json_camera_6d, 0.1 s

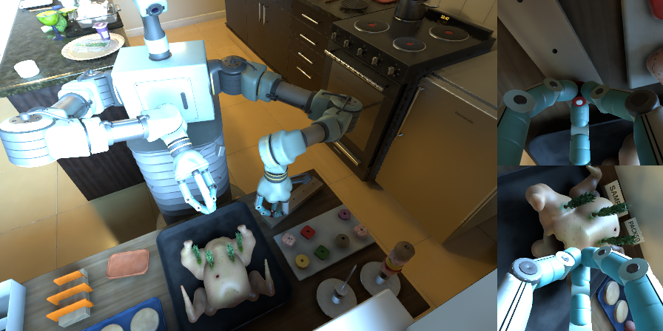R -99 104 708, 44 90 -1, -59 28 -76, 0, tips 0 -6 147, 6 4 147, -7 4 147. L 71 133 819, 2 72 69, 66 51 -55, 7, tips 0 10 146, 10 -6 146, -12 -7 146. Base. Camera 739, -4 -68 -74
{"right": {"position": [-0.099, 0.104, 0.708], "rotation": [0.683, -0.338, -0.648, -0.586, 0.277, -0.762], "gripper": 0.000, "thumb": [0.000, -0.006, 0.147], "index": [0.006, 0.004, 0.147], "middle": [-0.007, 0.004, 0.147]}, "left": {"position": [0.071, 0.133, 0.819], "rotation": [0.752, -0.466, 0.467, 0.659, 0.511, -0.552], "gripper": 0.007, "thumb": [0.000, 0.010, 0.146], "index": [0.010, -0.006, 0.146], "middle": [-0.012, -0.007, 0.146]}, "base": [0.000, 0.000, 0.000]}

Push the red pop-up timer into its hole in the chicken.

{"right": {"position": [-0.099, 0.104, 0.708], "rotation": [0.683, -0.338, -0.647, -0.585, 0.276, -0.762], "gripper": 0.000, "thumb": [0.000, -0.002, 0.145], "index": [0.000, 0.001, 0.144], "middle": [0.000, 0.000, 0.144]}, "left": {"position": [0.071, 0.120, 0.797], "rotation": [0.758, -0.461, 0.462, 0.652, 0.516, -0.555], "gripper": 0.000, "thumb": [0.000, -0.001, 0.140], "index": [-0.002, 0.002, 0.138], "middle": [0.001, 0.000, 0.139]}, "base": [0.000, 0.000, 0.000]}
